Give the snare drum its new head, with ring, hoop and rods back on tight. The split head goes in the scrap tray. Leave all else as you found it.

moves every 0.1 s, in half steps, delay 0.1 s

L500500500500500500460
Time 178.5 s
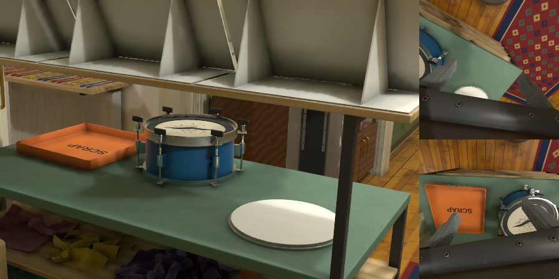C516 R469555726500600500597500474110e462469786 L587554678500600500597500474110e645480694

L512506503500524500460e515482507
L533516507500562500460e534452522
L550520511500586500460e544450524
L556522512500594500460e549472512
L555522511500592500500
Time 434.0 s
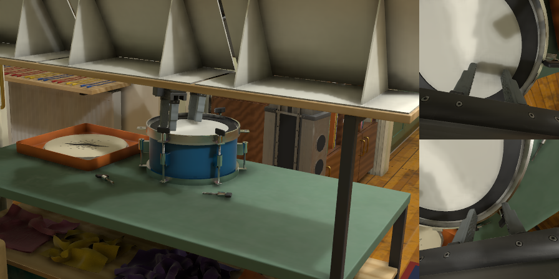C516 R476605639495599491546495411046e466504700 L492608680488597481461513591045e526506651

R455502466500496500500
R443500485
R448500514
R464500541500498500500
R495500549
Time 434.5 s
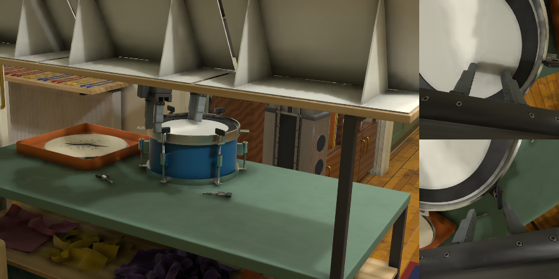C516 R465605636495599491548495413047e467508699 L492608680488598481461513591046e526506651

R523500546500498500500
R544500531500496500500
R555500511
R548500481
R531500456500498500500
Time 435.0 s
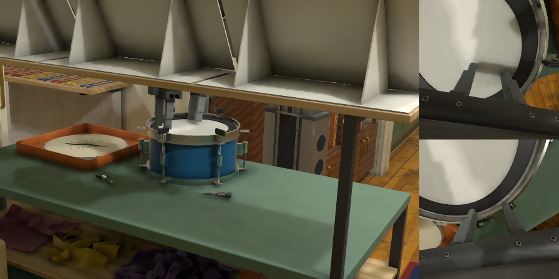C516 R473605644495599491550495414046e462502703 L492608680488597481461513591045e526506650

R502502449
R474502455500498500500
R452500474
R449500486
R491500492496500502500
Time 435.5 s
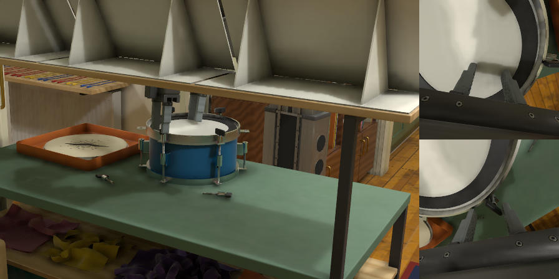C516 R469605634495599491551495414046e470508698 L492608680488597481461513591046e526506651

R535498494493500503500
R538498496
R516500498
hold
hold
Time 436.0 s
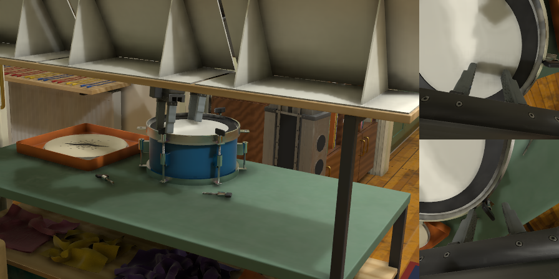C516 R473604633493599488551493414046e471507698 L492608680488597481461513591046e526506651

hold
hold
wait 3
R499478497500500500504 L498462499498500499505
R501454503498506499500 L503420499500496500500
R507448526494538491500 L518426502505474510500
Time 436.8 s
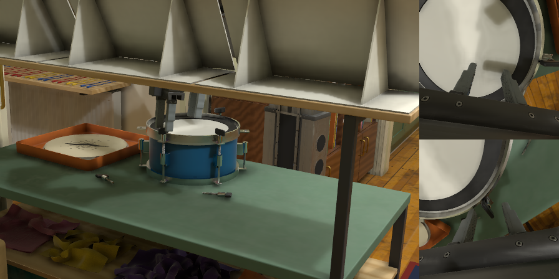C516 R473601632493599488551493414050e471506698 L491603679488597481461513591046e527504651

R514454549489570484500 L534458505513450520500
R514458556490586479500 L540474504518440524500
R509462553490588475500 L538476500521440523500e540486459
R503468547491588473500 L539480492522440521500e545484460
R498474539494588472500 L540484483522442521500
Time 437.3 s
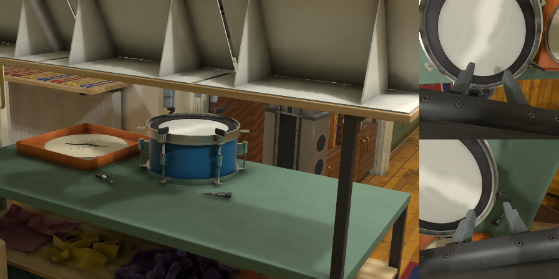C516 R476589645500598481483481403050e454497709 L501592680477597487423491563050e536496642

R491484530497588472500 L538490467523444520500
R482490517498586470500 L535494449524446518500
R475498510499586468500 L534502432525448516500
R472500506499586468500 L532506423526450515500
R471502505500586467500 L531506418526450515500
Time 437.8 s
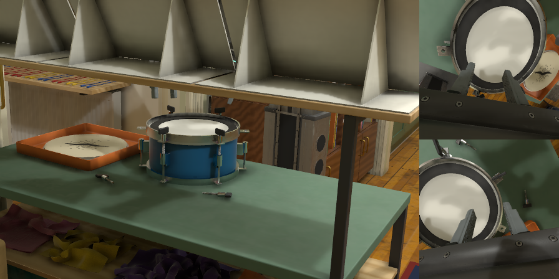C516 R471586651509596474415494448050e438502720 L510590667465594494407466513050e556498625

R472500506502584463500 L530504420526452515500
R471498508503584462500 L532506421527452513500
R471498508505584463500 L532506421527452513500e633538467
R471500508506582461500 L531504418530454512500
R471500508507580459500 L531504418530454512500
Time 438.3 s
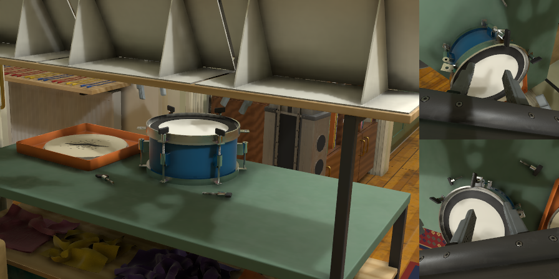C516 R463586652517592466407527525050e426512730 L519592645455589499418459461050e592509610

R470500507510580459500 L531504418531454511500
R471498505511580457500 L530504420533456512500
R472500506512578455500 L529506421533456512500
R471504505513576454500 L527512425532458509500
R467516500515574455500e484532528 L518522435531462508500
